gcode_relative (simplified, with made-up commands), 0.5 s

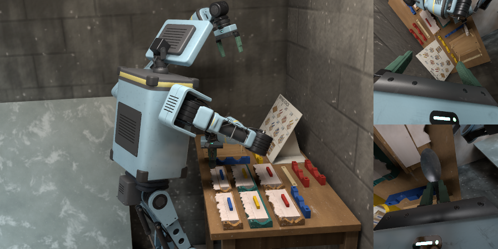R 276 -49 59, 14 18 -97, -79 61 0, 15. L 383 -82 589, 14 -25 -96, -13 96 -26, 110. Base. Camera -819 -1577 877, 50 81 -32, 84 -54 -5

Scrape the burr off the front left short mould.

T1 G91 G1 X-15.3 Y-12.7 Z0.2 A0.0 B0.0 C0.0 S0.0
